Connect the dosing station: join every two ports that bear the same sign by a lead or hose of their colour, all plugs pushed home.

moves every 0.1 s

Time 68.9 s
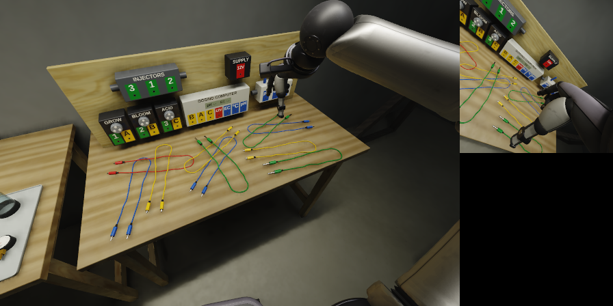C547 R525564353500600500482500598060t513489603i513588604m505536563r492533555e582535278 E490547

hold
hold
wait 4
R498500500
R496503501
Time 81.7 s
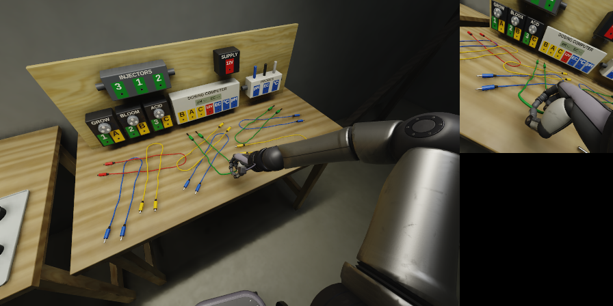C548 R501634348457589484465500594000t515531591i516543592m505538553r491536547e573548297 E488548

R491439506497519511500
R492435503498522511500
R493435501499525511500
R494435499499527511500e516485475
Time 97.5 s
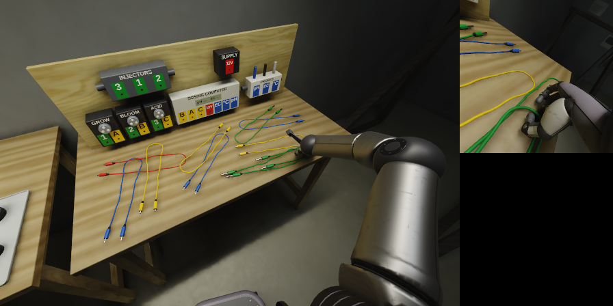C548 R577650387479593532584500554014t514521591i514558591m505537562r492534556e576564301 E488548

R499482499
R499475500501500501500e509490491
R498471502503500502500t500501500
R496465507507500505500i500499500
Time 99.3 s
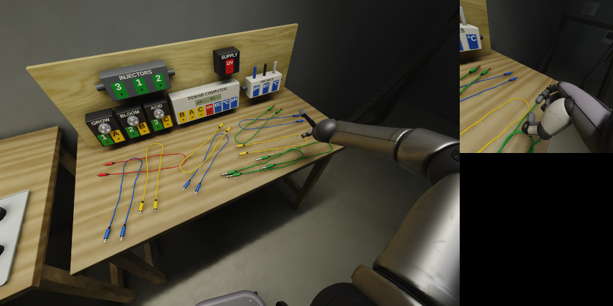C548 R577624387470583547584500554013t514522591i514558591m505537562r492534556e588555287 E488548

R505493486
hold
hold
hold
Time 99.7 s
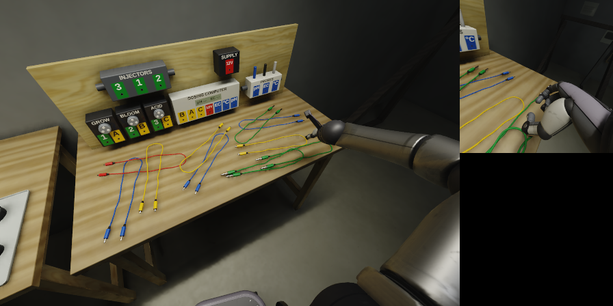C548 R578623383469583547584501554013t514522591i514558591m505537562r492534556e591556284 E488548

B501500501
B508501506
B520504516
R498500502 B535507528
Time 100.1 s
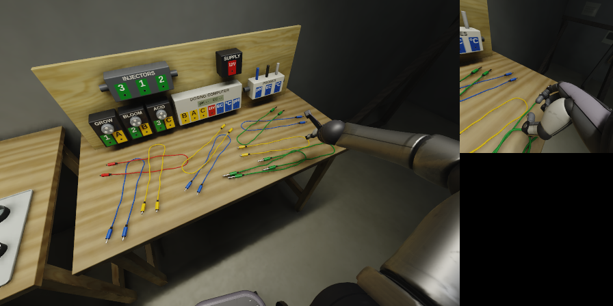C548 R578622384469583547584500554013t514522591i514558591m505537562r492534556e590556286 E488548

B547510538
B556512545
B560513548
B560513548
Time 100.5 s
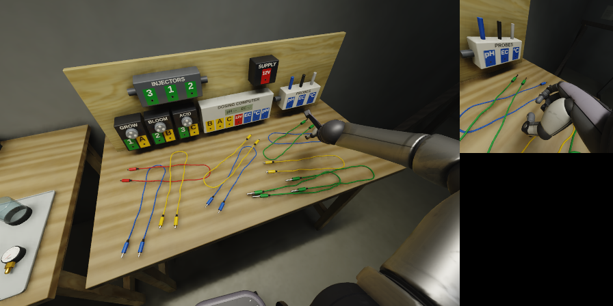C548 R578622383469583547584501554013t514522591i514558591m505537562r492534556e591555284 E488548

B556512545
B548510539
B536508530
B522505519
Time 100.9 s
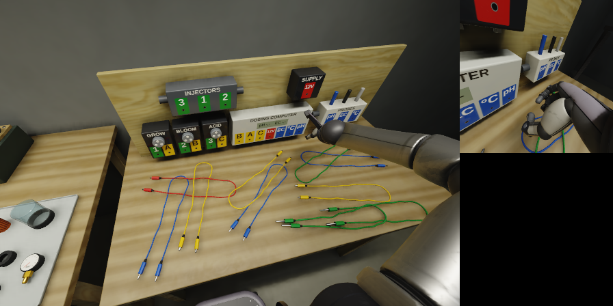C548 R578623383470583546584501554013t514522591i514558591m505537562r492534556e592555282 E488548

hold
hold
hold
hold
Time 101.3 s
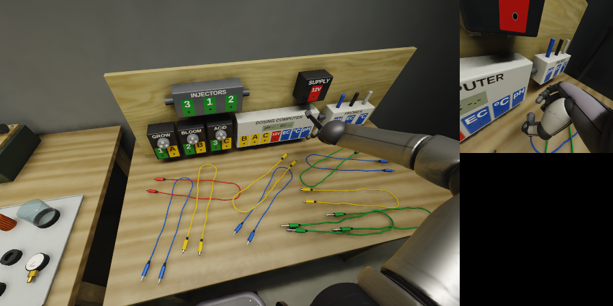C548 R578622383469583547584501554013t514522591i514558591m505537562r492534556e591556284 E488548

hold
hold
hold
hold
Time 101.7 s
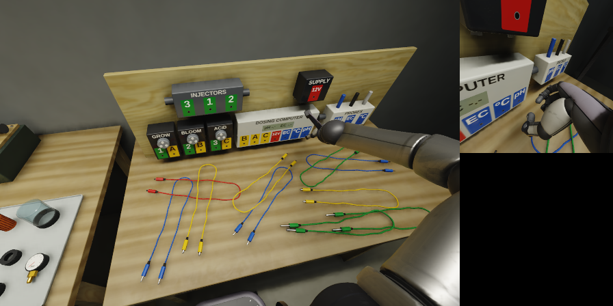C548 R578622383469583547584501554013t514522591i514558591m505537562r492534556e591555284 E488548

R494499501495506502500
R488500504490512504500
R479501505485520507500
R474502502483526509500
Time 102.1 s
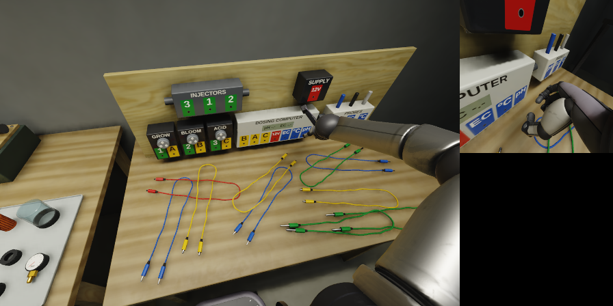C548 R575623384471586542590508544013t514522591i514558591m505537562r492534556e585553289 E488548

R471502496485531510500
R471501489488535509500
R473502481492537506500
R475502475496538502500
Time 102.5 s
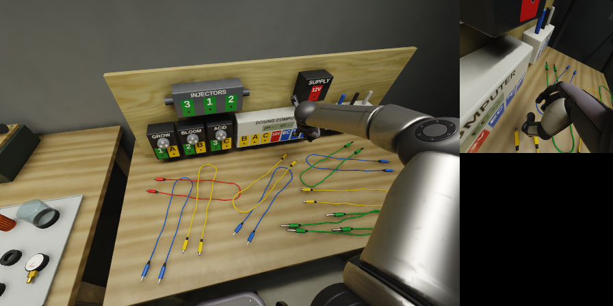C548 R567624382478589539597523505013t514522591i514558591m505537562r492534556e574550297 E488548

R476504469500538497500
R477505466502537492500
R478508465503536488500
R479511465504535485500
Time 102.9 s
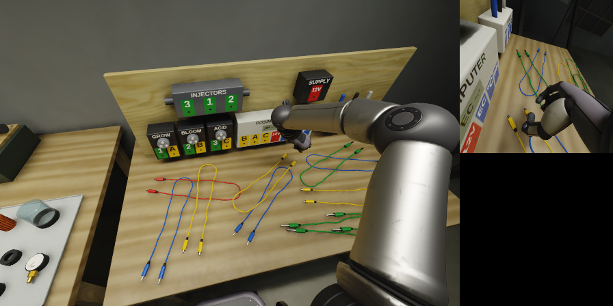C548 R560626371502590545591517463013t514522591i514558591m505537562r492534556e565547301 E488548

R480516468504533482500
R482521472503530482500
R490527484502522486500
R498531495501513492500
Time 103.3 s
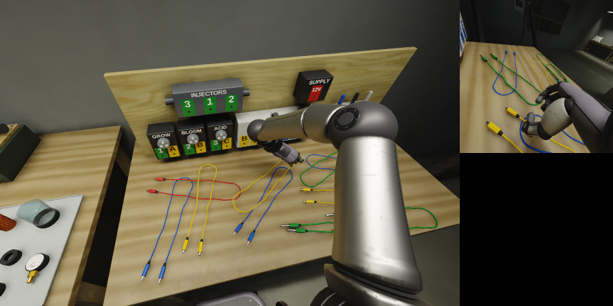C548 R555632362534584541575502434013t514522591i514558591m505537562r492534556e551552308 E488548

R503523502
R503512502
hold
hold
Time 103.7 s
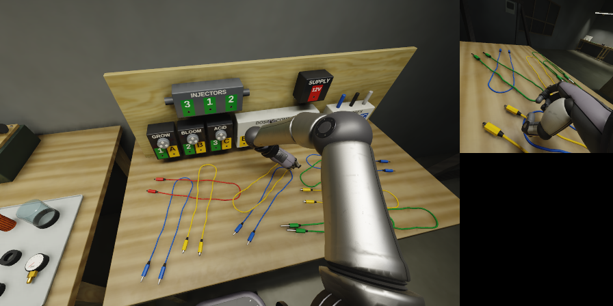C548 R556638362539583540571500430013t514522591i514558591m505537562r492534556e548557310 E488548

hold
R508507505500499499500
R515515510
R520521514
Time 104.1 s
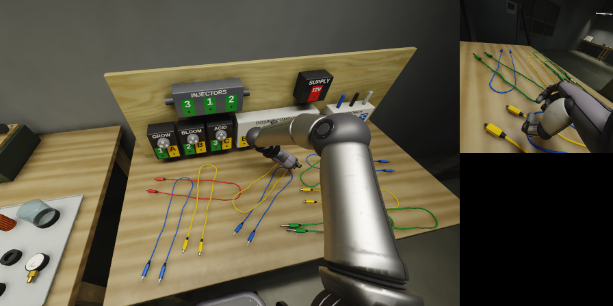C548 R558640363539583540572500430013t514522591i514558591m505537562r492534556e549559311 E488548

R518522513
R513520510
R508519506
R503516503
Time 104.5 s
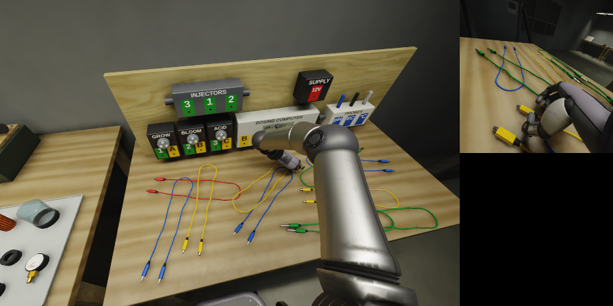C548 R564648368539583540572500430013t514522591i514558591m505537562r492534556e548567312 E488548

R501514501
hold
R500503499
hold
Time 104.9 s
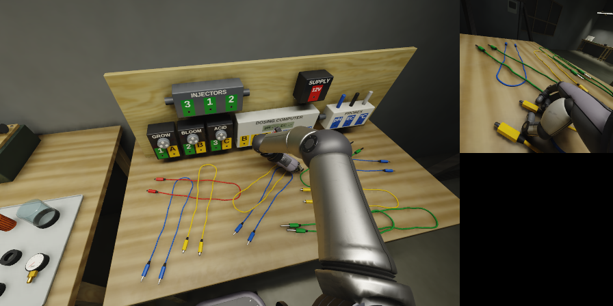C548 R564652368539583540572500431013t514522591i514558591m505537562r492534556e548570313 E488548

R500501499
hold
hold
R499500499
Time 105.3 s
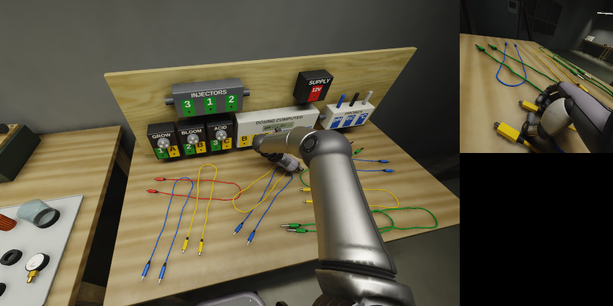C548 R564652368539583540572500431013t514522591i514558591m505537562r492533555e548570313 E488548

R499499499t500503500i500496500
Rt500504500
Ri500495500
Rt500503500i500495500
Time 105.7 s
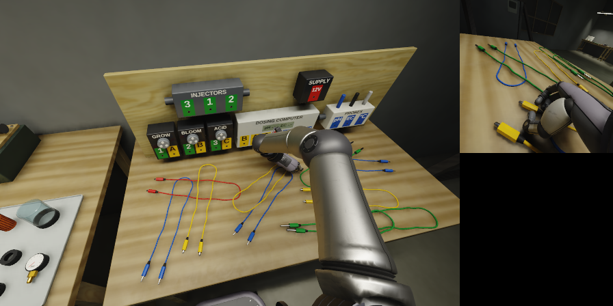C548 R564652368539583540572500431008t514525591i515554592m505537562r492534555e548570313 E488548

Ri500495500
Rt500502500i500495500
Rt500502500i501495500
Rt500498500i500499500
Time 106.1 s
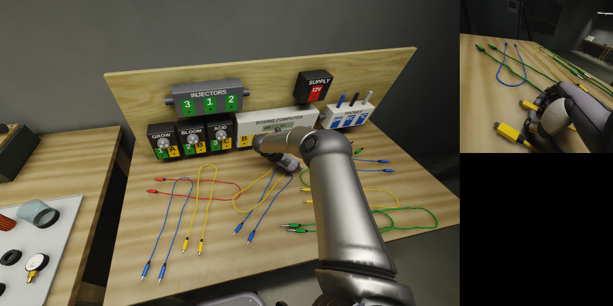C548 R564652368539583540572500431003t514527591i515549592m505537562r492534555e548570313 E488548

Rt501503498i501495498m500500499r500500499
Rt501508496i502492496m500500497r500500497
Rt501511495i502490494
Rm500500497
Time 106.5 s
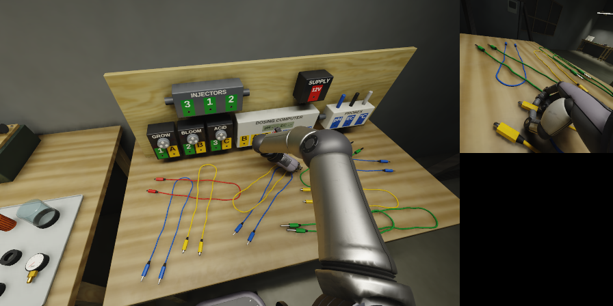C548 R564652368539583540572500431002t515527590i517547592m505537560r491534553e547570313 E488548

Rm500500497r500500498
R500497500r500500498
R500495500t501510495i501490494m500500497r500500498
R500493499r500500498
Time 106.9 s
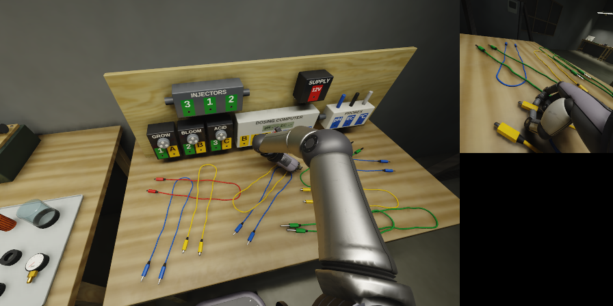C548 R564651368539583540572500431002t514527590i518547592m505537557r491534551e548569313 E488548

R499492499
Rt502509496i495493496m500500498r500501498
Rt503506497i494496498m500500498r500501498
Rt503505498i496496498m500501498
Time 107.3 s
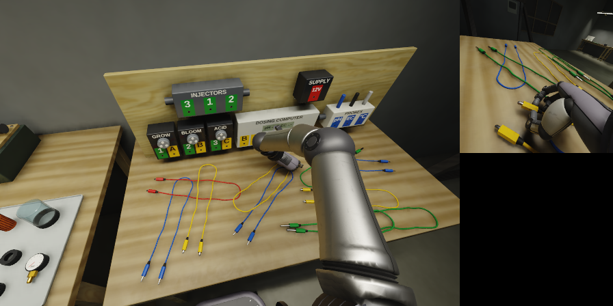C548 R564649368539583540572500431002t513527591i516547592m505537554r491535549e548568312 E488548

Rr500501499
hold
Rr500501499
R500493499t502509496i502492495m500500501
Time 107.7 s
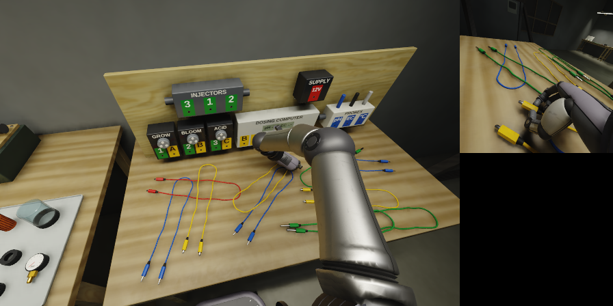C548 R564649368539583540572500431002t514527591i515547592m505538553r491536548e548568312 E488548

R500483498t502513493i503488492
R500473495503500497500t502514493i503487492
R500465490507500494500t502515492i502486491m500500499
R498458483511498490500i503486491
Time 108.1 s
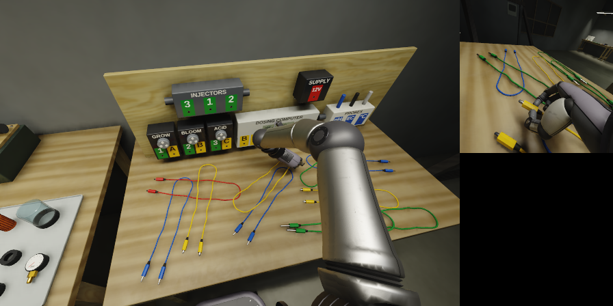C548 R564642367541581543572500431002t514528590i515547592m505538554r491536547e549562311 E488548

R494451476514496487500
R482449474514491488500
R466452477511485492500t502516492i503485490
R452459480506480497500t503518490i504483488
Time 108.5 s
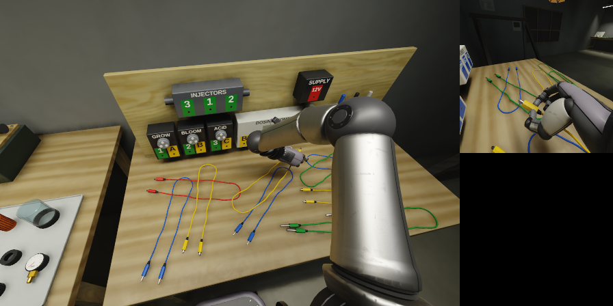C548 R560626360546567558578501438002t514528590i516546592m505538553r491536547e549546306 E488548

R443466482502476500500t503520488i504482486
R439475482499474502500t504522486i505480484
R436484482496472504500t504523485i505479483
R435495483494471504500i505479482
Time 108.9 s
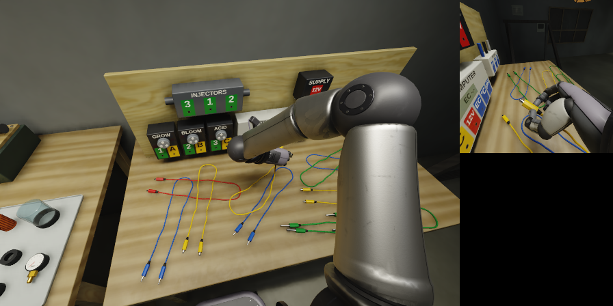C548 R539616355526567569593503463001t514528590i515547592m505538553r491536547e545536301 E488548

R435506483491471504500
R437516484489472504500t503521487i505480484
R439526485487473504500t502517490i503483488m500501499r500501499
R445532491485476503500t502513493i503487491
